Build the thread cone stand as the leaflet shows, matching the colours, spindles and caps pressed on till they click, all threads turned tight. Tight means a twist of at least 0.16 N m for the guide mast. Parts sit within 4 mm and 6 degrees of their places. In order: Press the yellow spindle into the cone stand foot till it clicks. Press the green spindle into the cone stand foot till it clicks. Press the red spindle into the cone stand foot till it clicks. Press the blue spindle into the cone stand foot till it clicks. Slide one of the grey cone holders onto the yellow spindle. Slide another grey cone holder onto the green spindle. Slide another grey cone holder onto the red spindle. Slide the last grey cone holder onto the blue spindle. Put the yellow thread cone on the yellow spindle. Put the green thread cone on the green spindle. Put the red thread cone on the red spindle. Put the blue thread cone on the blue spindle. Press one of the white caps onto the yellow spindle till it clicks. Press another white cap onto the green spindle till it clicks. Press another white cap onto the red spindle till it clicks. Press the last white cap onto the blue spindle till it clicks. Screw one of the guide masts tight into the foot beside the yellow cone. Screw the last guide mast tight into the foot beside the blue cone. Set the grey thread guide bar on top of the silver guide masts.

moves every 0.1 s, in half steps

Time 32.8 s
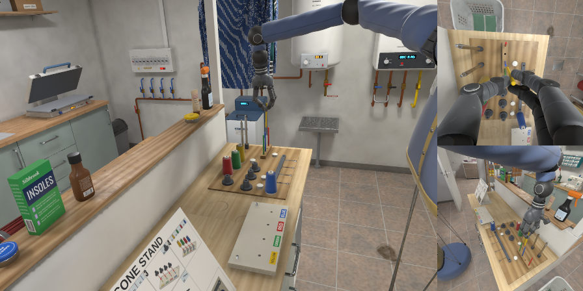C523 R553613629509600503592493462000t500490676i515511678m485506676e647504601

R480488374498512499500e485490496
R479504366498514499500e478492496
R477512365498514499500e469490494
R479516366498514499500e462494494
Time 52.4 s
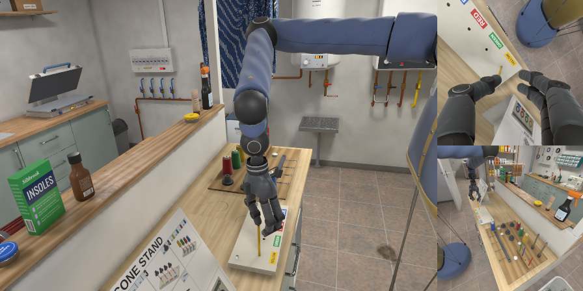C523 R524644434507600498550495414034t500470678i515526678m485526678e540519532

R486492515t500499500
R480502520t500503499
R481522518t500504498
R486536512
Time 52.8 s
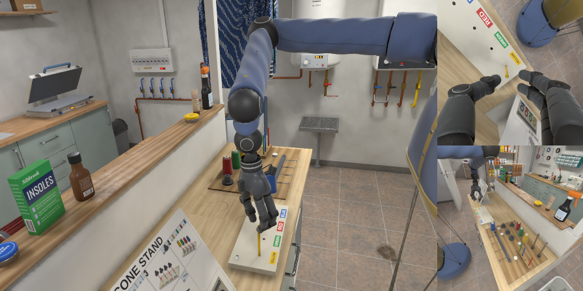C523 R521645438507600497550493414033t500471677i515526678m485526678e542520535

R492538504
R498530499e498516499
R504516495e498506499
R502504497e502504507
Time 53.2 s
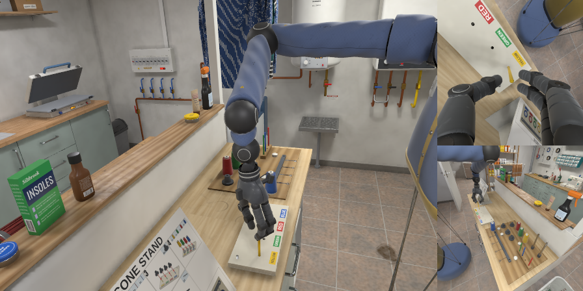C523 R519652439508600497550493414031t500472676i515526678m485526678e541523535

hold
hold
Rt500504500i500496500m500496500
Ri500495500m500495500
